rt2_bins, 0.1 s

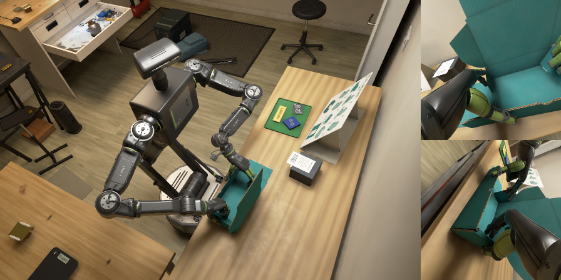R 447 -297 912, 48 -11 -87, 21 98 0, 23, tips 15 15 124, 23 54 125, 6 52 125, -10 40 64, -21 39 59. L 438 -99 917, 14 -31 -94, -99 -8 -12, 96, tips 40 15 120, 20 -125 114, 4 -92 125, -10 -38 58, -21 -38 54. Base. Camera 751 -705 2138, -36 49 -79, 87 47 -11

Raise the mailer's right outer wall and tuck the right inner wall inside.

0 127 127 128 130 128 129 255 128 129 128 128 127 128 128 128 128 128 127 127 128 128 128 128 128 128 128 128 128 0 128 128 128 128 128 128 128 128 128 128 128 128 128 128 128 128 128 128
